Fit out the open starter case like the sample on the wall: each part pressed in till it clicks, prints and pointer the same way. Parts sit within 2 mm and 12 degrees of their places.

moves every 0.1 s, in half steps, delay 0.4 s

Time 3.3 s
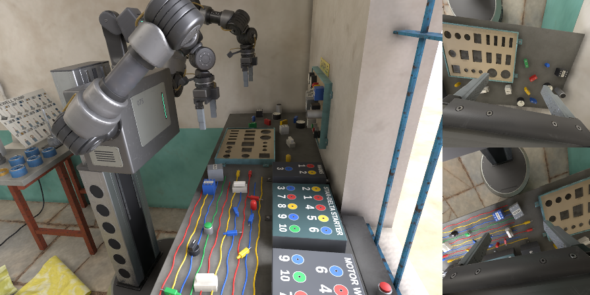C525 R484580471500600500528500596110e477497410 L530573582500600500528500596110e469489596

hold
L500502502500502500500
L501508510500508500500
L500522526500516498500
L501538544500528498500e498534536
L497552556498538498500e499548548
L496566564500546498500e499556552
L492574565502552498500e497558552
L488578561502552500500e499562550
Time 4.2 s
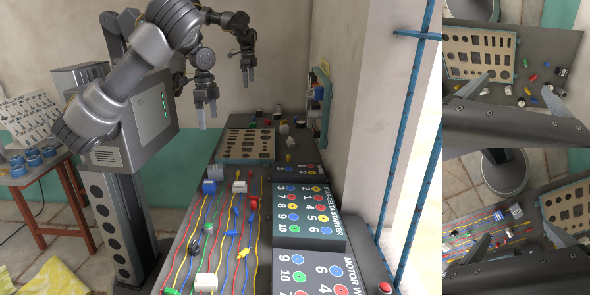C525 R484580471500600500528500596110e477497410 L530575584500600500533500594110e469490598

L485576551502550502500e501558542
L486568541502544502500e500552534
L488552529502534502500e499538524
L491532517502520502500e501526516
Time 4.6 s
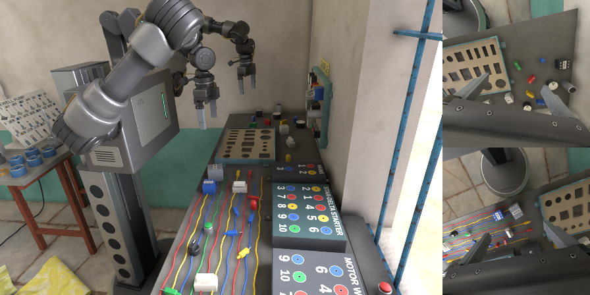C525 R484580471500600500528500596110e477497410 L529588596502600499560500580110e469501608

L494512506502510500500e500512506
L498502502
L500498500500500500500
hold
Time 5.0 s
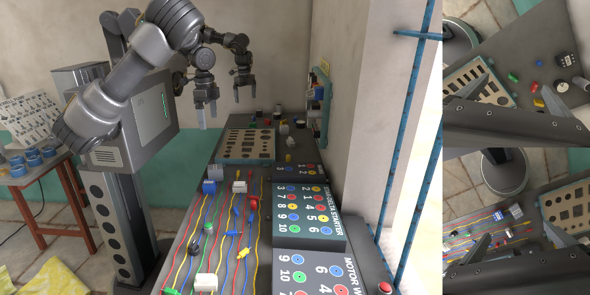C525 R484580471500600500528500596110e477497410 L527602605500600499581500558110e469511615

hold
L510500497500500500460
L524500493500500500460
L555500487500500500460
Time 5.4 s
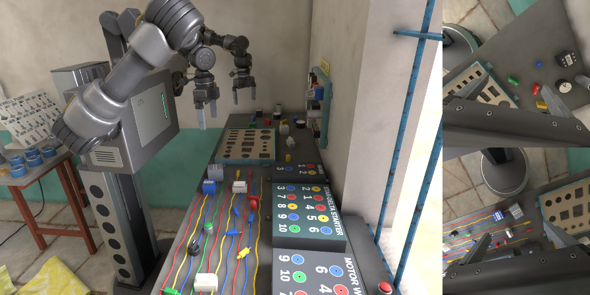C525 R484580471500600500528500596110e477497410 L526603606500600500584500554110e469513616

L587502483500500500468
L613516477
L623534475
L627558474
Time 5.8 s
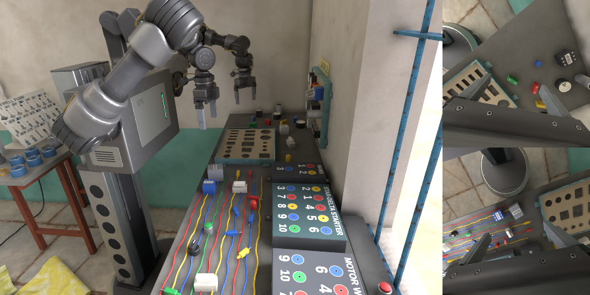C525 R484580471500600500528500596110e477497410 L528603605500600500584500554094e471513615

L627576474
L619586477
L609584479
L577564485
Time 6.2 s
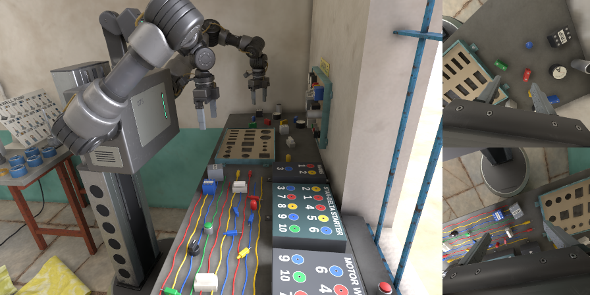C525 R484580471500600500528500596110e477497410 L548606601499600500584501554062e490513605

L544540491
L518518497
L506506500
L502500500
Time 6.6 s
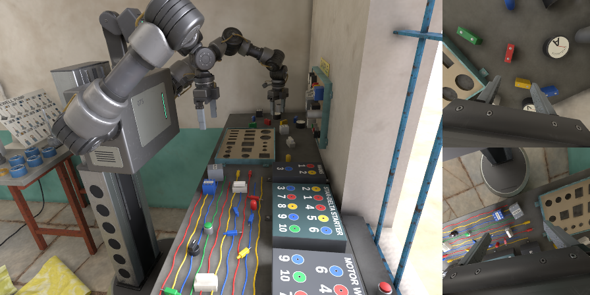C525 R484580471500600500528500596110e477497410 L572622597499600500584501554062e513526589

hold
hold
hold
hold
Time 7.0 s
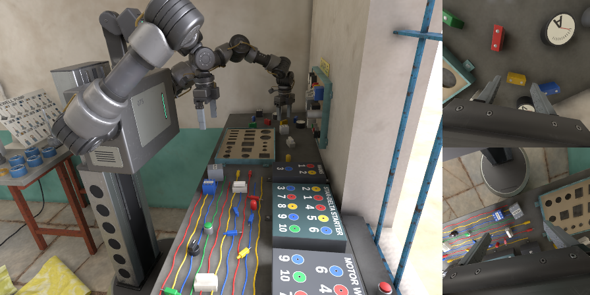C525 R484580471500600500528500596110e477497410 L578628596500600500584500554062e519532585

hold
L500506500
L498514498500498500500
L498524500
L498528500
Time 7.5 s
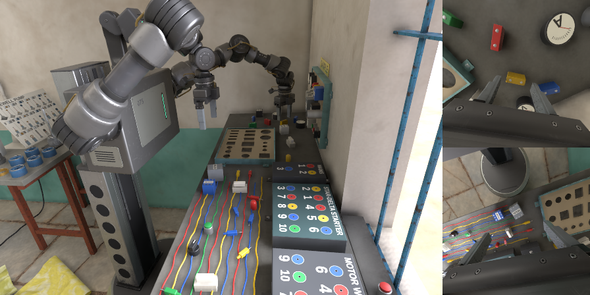C525 R484580471500600500528500596110e477497410 L578628596500600500584500554062e518532585

L500526500
L500518498500500500468
L500510498
hold
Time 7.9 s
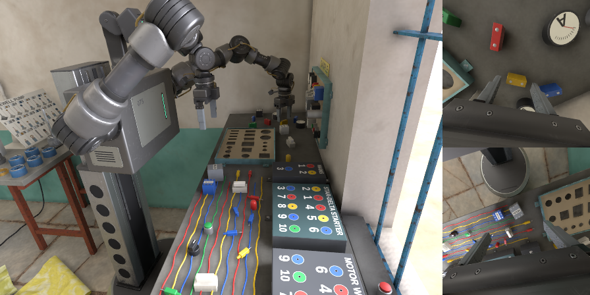C525 R484580471500600500528500596110e477497410 L578631595500600500583500555062e519533585

L500500500
hold
hold
hold
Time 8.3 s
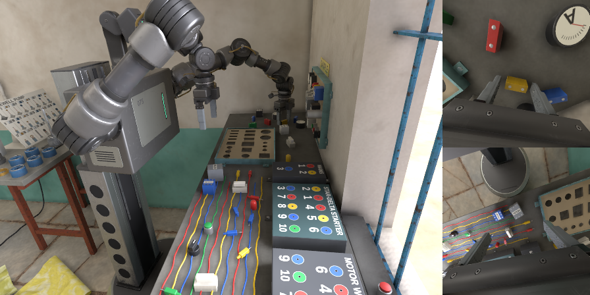C525 R484580471500600500528500596110e477497410 L578635595500600500583500555048e520536585

hold
R500510498500508500468
R500526498500520500500
R502552498500544500500
R502574500500568500500
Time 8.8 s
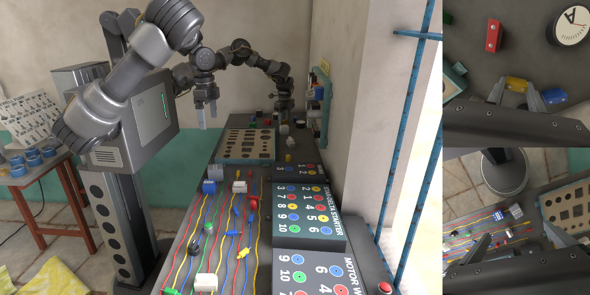C525 R484580471500600500528500596110e477497410 L578635596500600500583500555041e520536585

R504586500500584500500
R504590498500594500500
R504590498500598500500
R502590498500594500500
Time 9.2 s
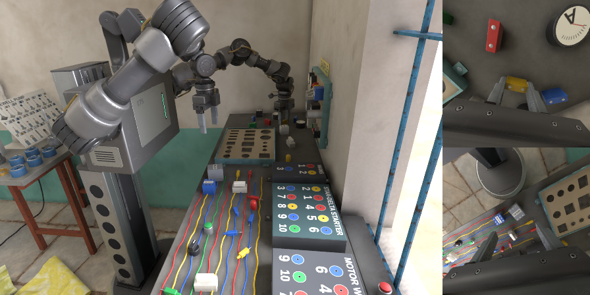C525 R485590471500600500554500584078e482503411 L578635596500600500583500555041e520536585

R502590498500582498500
R502582498500566498500
R502562500500542500500
R500540500502520500500
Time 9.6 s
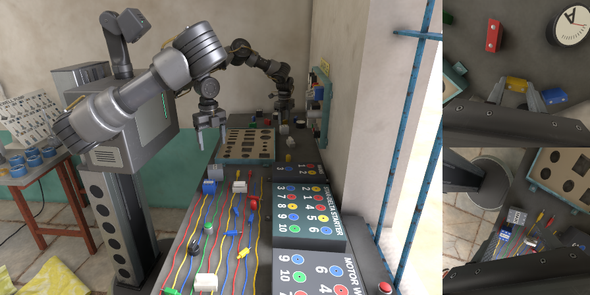C525 R486606471499600500591501542078e488514412 L578635596500600500583500555041e520536585

R500520500
R500508500
R500502500
hold
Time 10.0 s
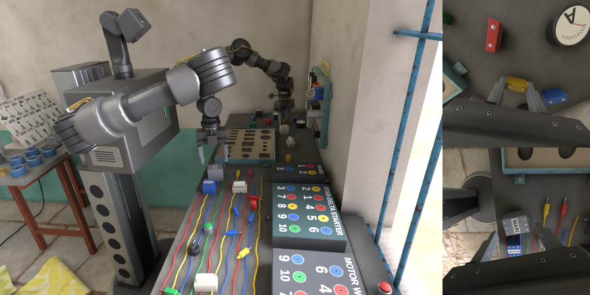C525 R486620471499600500600501503078e494528415 L578635596500600500583500555041e520536585

hold
R499492486500500500468
R498484468
R496486432500498500500e492480436
R494494398
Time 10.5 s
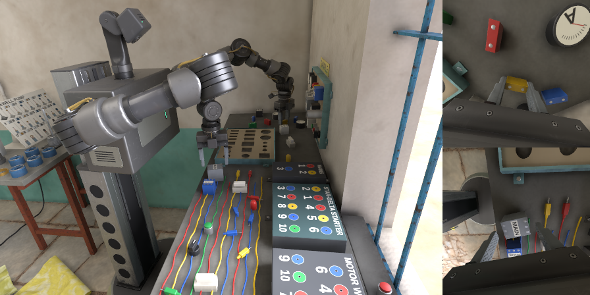C525 R486622471500600500600500502078e495530415 L578635596500600500583500555041e520536585

R492498372
R492500362498498500500
R492500362
R492500362498498500500
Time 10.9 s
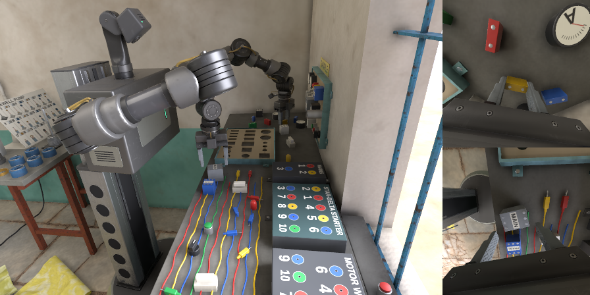C525 R485620462500600500600500503078e493527403 L578635596500600500583500555041e520536585

R492500364e436502364
R492502360500498500500e418486373
R492514366e415492385
R493526380e422516398
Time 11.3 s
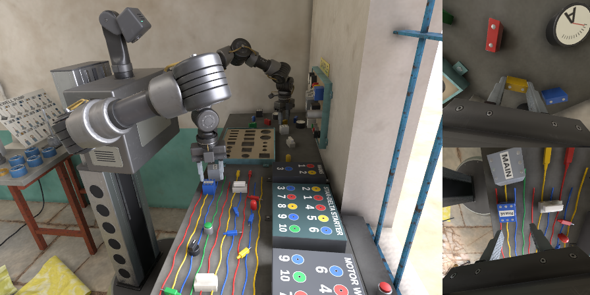C525 R484620438500600500600500504048e489527382 L578635595500600500583500555041e520536585

R495534414498498502500e450532429
R497534446
R499524478
R500512494
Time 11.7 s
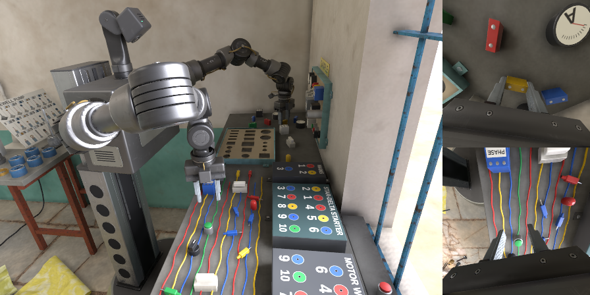C525 R482622408501600501600499506046e470528351 L578635595500600500583500555041e520536585

hold
hold
hold
R500506500
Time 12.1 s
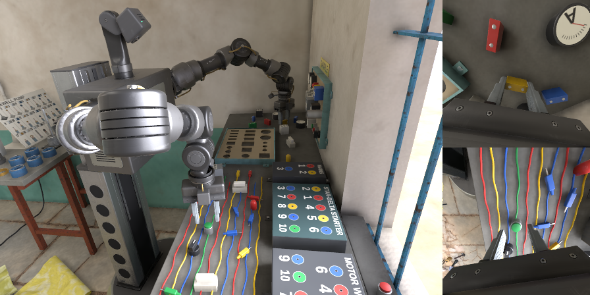C525 R482628398499600500600501507046e466532345 L578635595500600500583500555041e520536585

R498514500
R498524500
R500528500
R500526500
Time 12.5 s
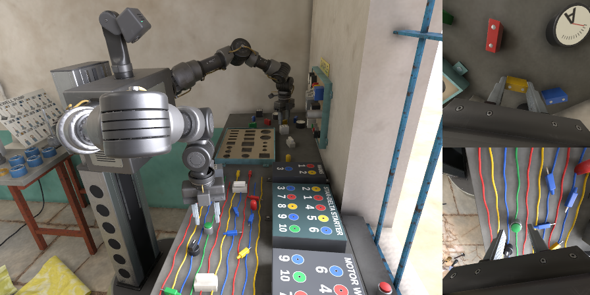C525 R482628398500600500600500506046e467533345 L578635595500600500583500555041e520536585

R500520500500500498468
hold
hold
hold
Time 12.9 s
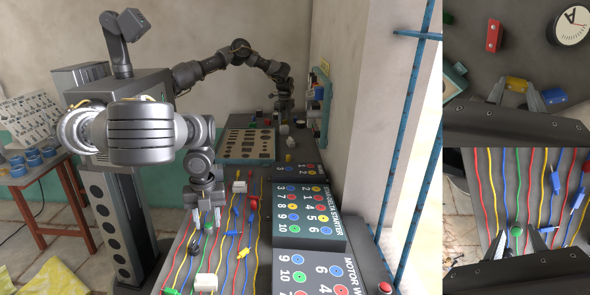C525 R482633398499600500600501506046e468536346 L578635595500600500583500555041e520536585

hold
hold
hold
hold
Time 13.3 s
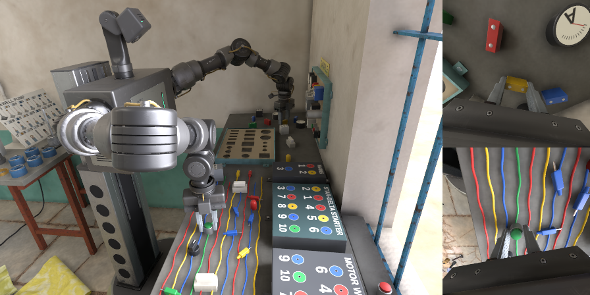C525 R482635398500600500600500507025e469539346 L578635595500600500583500555041e520536585

R500484500 L498484500
R502462506 L498466494
R514426529 L489432477
R527398556e513410551 L479406451
R541382588e525396577 L463388420
R546386601e527406591 L452390397
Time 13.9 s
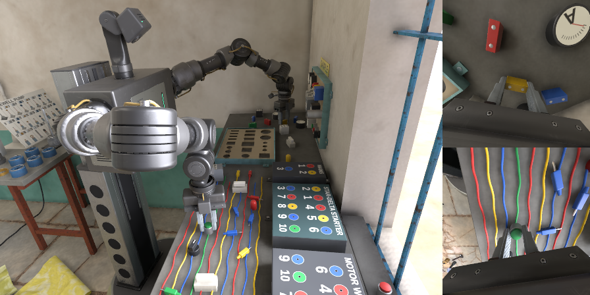C525 R482633398500600500600500506024e468536346 L578633595500600500583500555041e519534586

R537420584e523436575 L445404381
R523458551e513466543 L444426375500500502500
R511486519 L444456373
R504496504502500500500 L444482373
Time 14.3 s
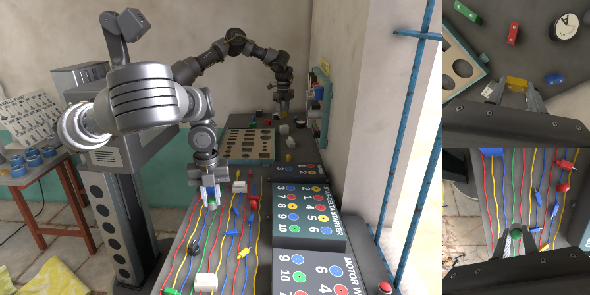C525 R487616408501600500600499506024e471522354 L574617586500600500583500555041e514522586

L442498375
L445502377e516496471
L443502377e522500463
L445502377e530510460
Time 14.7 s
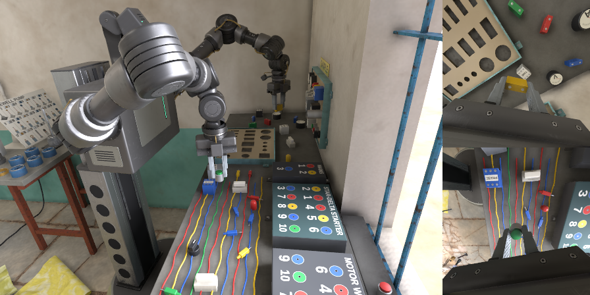C525 R492604420500600499600500506024e474513366 L563602563500600500583499555041e508509584

L445500379e529506450
L451502391e527500444
R500500500 L465510422
L479518453
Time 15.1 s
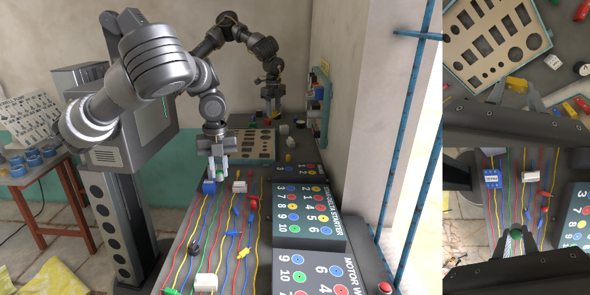C525 R492604420500600500600500506024e474513365 L552602539500600501583500555041e510507577

L491516481
hold
hold
hold
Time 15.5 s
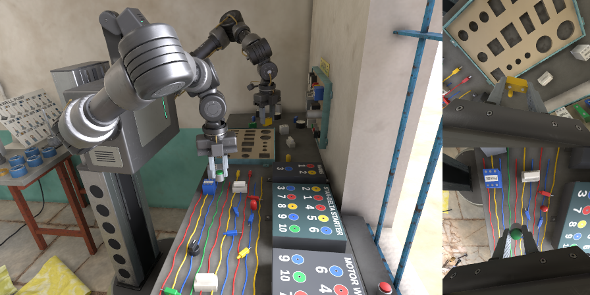C525 R492604420500600500600500506024e474513365 L543603518500600501583500555041e515507567

hold
R500496500 L500496500
R500486500e500486500 L500486500e500486500
R500470500e500470500 L500470500e500470500
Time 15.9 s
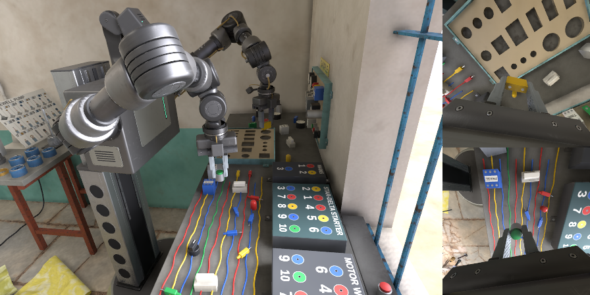C525 R492604420500600500600500506024e474514365 L542605515500600500583500555041e516508565

R500456500e500456500 L498454500e500456500
R498446500e496448500 L498444500e498450500
R498444500e496448500 L498444500e496450500
R498452500e498454500 L500452500e498454500
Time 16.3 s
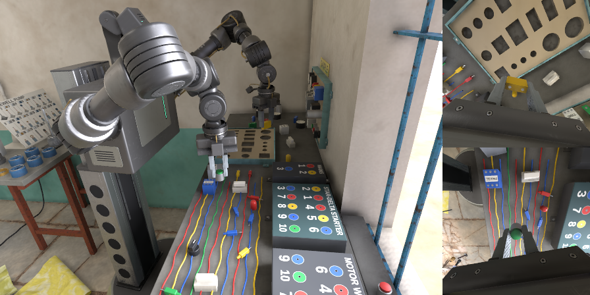C525 R492603420500600500600500506024e474513365 L542604515500600500583500555041e516507565

R500458500e500458500 L500458500e500456500
R502458500e502458500 L500458500e502458500
R500456500e502456500 L500456500e502456500
R498454500e500454500 L500454500e500454500
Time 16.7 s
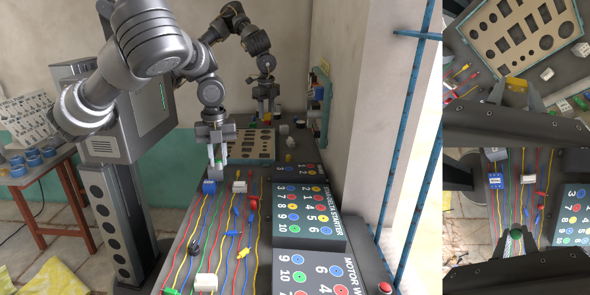C525 R492592420500600500600500506024e473501365 L541592515500600500583500555041e516495566

R498454500e500454500 L500454500e500454498
R500458500e502456500 L500456500e500456500
R500466500e504462500 L500464500e504460500
R500480500e506476500 L500480500e506474500
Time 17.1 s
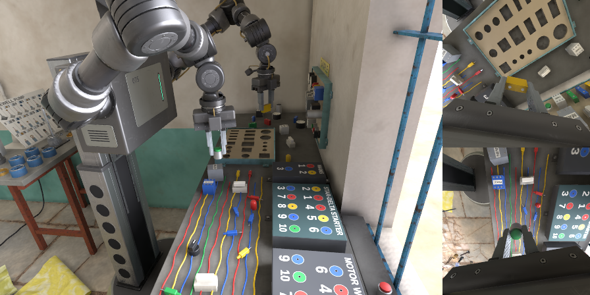C525 R493584420500600500600500506024e473494365 L542585515500600500583500555041e516488566

R500492500
hold
hold
hold
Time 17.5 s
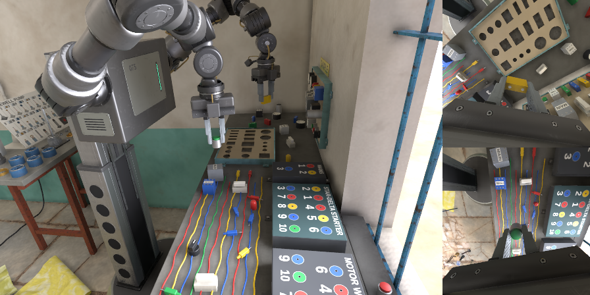C525 R492576420500600500600500506024e473485365 L542576515500600500583500555041e516479565

hold
hold
B500500495
B500500487
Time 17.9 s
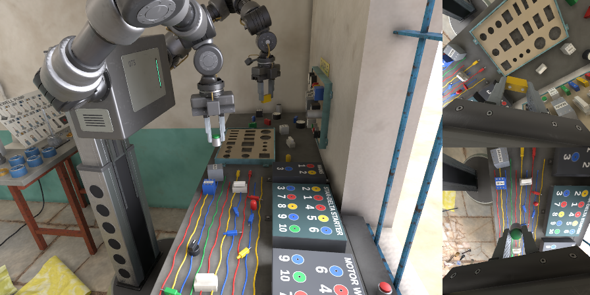C525 R492575420500600500600500506024e474484365 L542575515500600500583500555041e517478565

B500500477
B500500468
R498500496 B500500459
L500498496 B500500451
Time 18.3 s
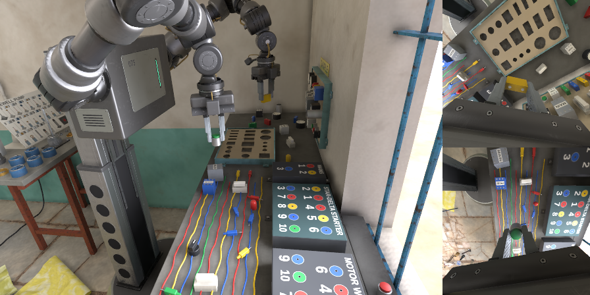C525 R492575420500600500600500506024e474484365 L542575515500600500584500555041e517478565

B500500444
B500500437
R498498499 B500500431
R498498499500502500500 B500500428
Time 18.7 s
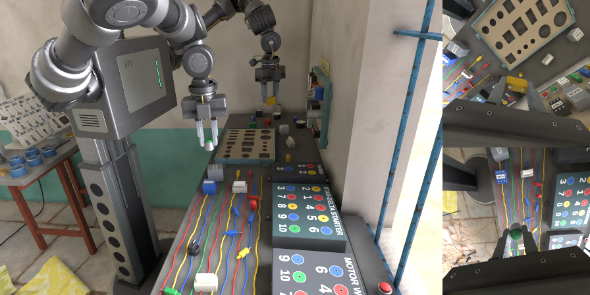C525 R486575412500600500600500497024e463484359 L544575502500600500588500547041e524478554

L497498499 B500500424
B500500421
B500500419
R497500499 B500500419
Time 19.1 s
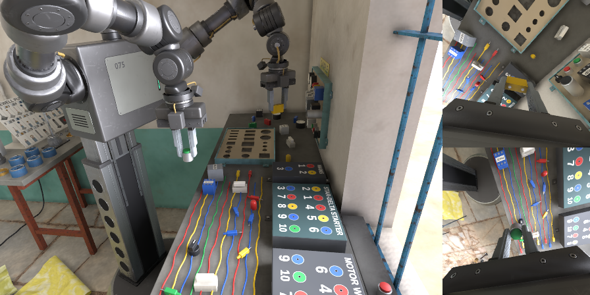C525 R472575398500600500598500478024e439484351 L546575475500600500596500530041e536478531

B500500420
B500500422
B500500426
B500500429
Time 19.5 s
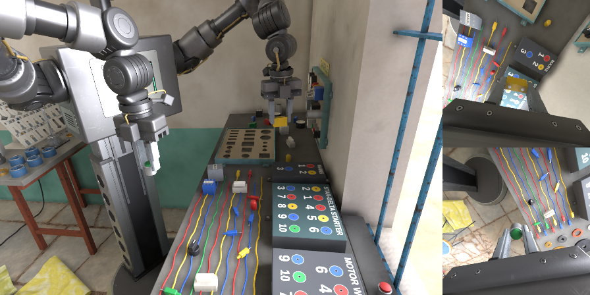C525 R451575385500600500589500455024e407484346 L541575442500600500600500506041e544478498

R501498501 B500500435
B500500441
B500500448
L502500501 B500500455
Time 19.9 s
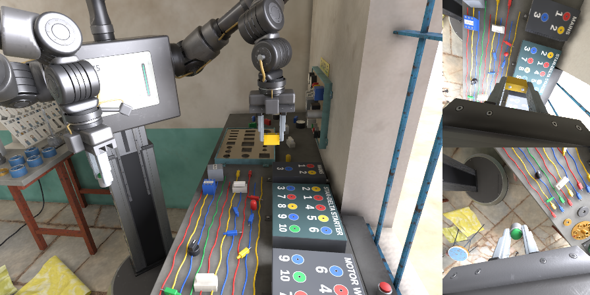C525 R427575377500600500576500435024e376484350 L528575411500600500598500482041e545478465

B500500464
R502500501 B500500473
L503500504 B500500482
R504500500500498500500 B500500492
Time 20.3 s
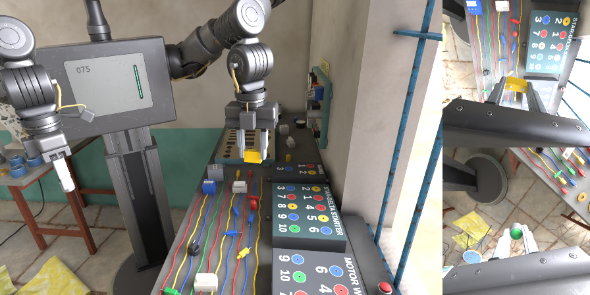C525 R406575374500600500561500421024e349484359 L512575388500600500593500463041e538478435

B494500498
B481500501
B465500501
B453500501
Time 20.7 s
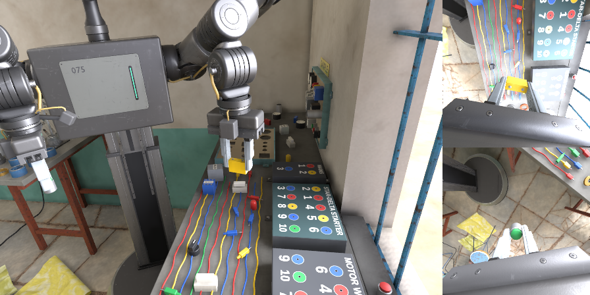C525 R398575375500600500556500417024e342484363 L505575380500600500590500456041e536478427

B449500501
B452500501
B462500500
B478500500
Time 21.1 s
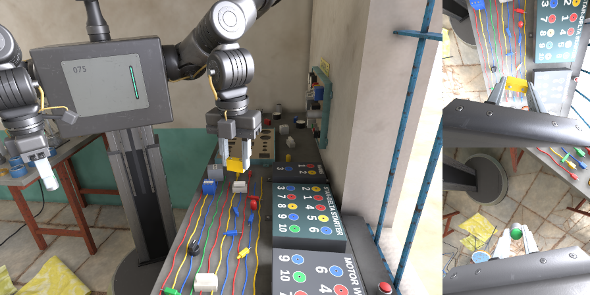C525 R397576380500600501556501417024e340484370 L504576386500600501590501456041e534478435

B493500501
B501500506
B502500514
B500500522
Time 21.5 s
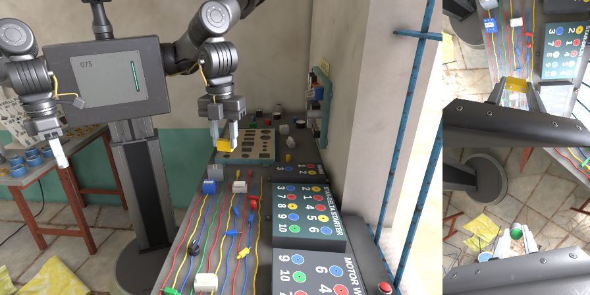C525 R391574405500600499556499417024e335484392 L498574411500600499590500456041e529478457

L502496508 B499500529
B500500536
B500500543
L502502497 B500500550
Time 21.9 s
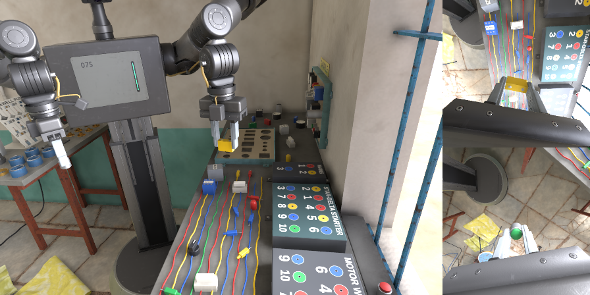C525 R394575402500600500559500419024e339484389 L501575411500600501591500459041e530478461

B500500555
R500498503 B500500561
R502498504 L501498506 B500500566
B500500570
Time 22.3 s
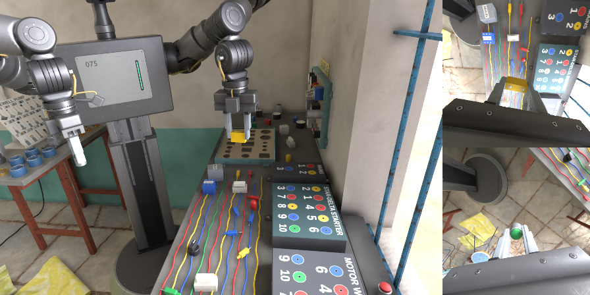C525 R405575404500600500566500425024e350484384 L510575423500600500595500468041e534478474

B500500574
R500500500 B500500577
B500500579
B500500581
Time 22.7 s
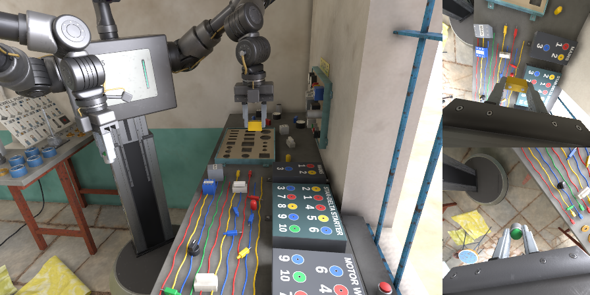C525 R427575407500600500580500441024e381484377 L525575448500600500599500488041e539478507

R499498503 B500500583
L499500503 B500500583
B500500582
B500500582
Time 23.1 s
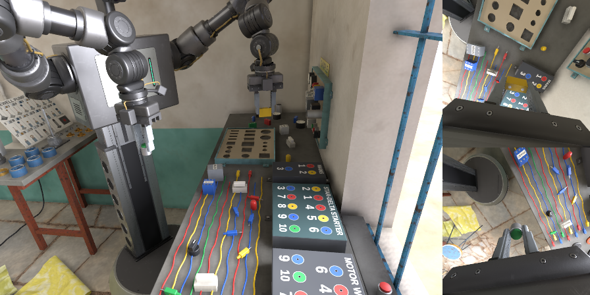C525 R450575417500600500592500461024e413484376 L536575480500600500599500512041e535478541

B500500579
B500500577
B500500575
B500500570
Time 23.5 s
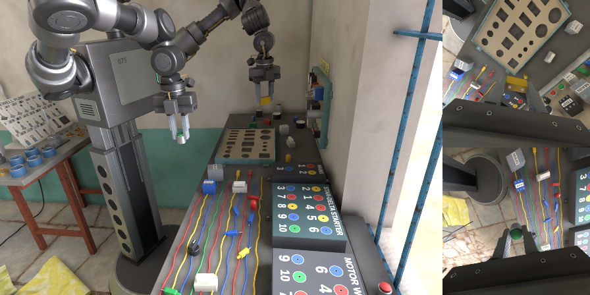C525 R471575433500600500599500486024e446484384 L539575516500600500593500537041e523478574

B500500566
L500498498 B500500561
B500500556
R498500498 B500500550
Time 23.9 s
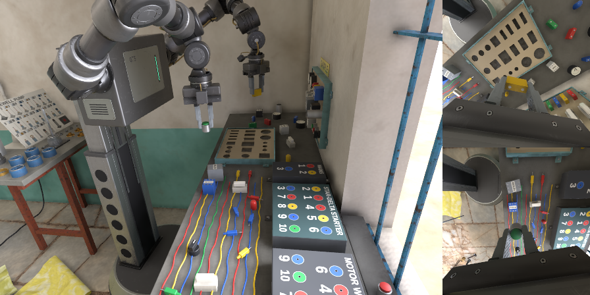C525 R485575449500600500600500506024e467484394 L534575544500600500584500555041e509478595

L498500498 B500500543
B500500536
B500500529
L501498496 B500500522
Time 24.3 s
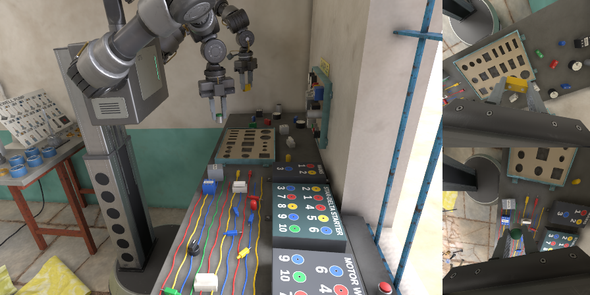C525 R495575467500600500597500525024e487484410 L525575569500600500572500570041e491478614

B500500514
R499500496 B500500506
L501500498
hold
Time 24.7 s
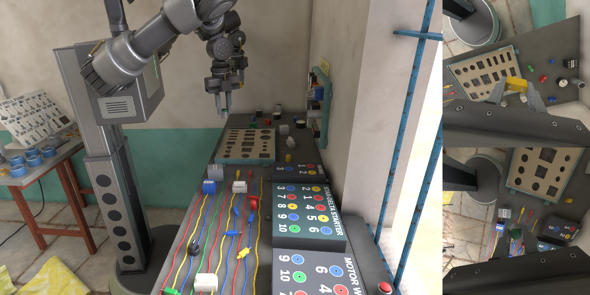C525 R499575478500600500593500536024e498484420 L517575583500600500563500578041e478478624

hold
hold
R499512512
R500526529
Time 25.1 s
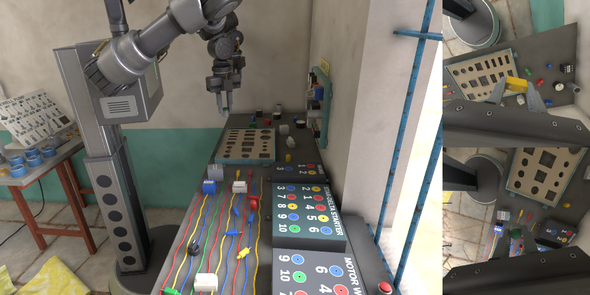C525 R500575480500600500592500539024e500484423 L515575586500600500561500579041e475478626

R501554563500502500500
R504576597
R503590623500504500500
R503592633
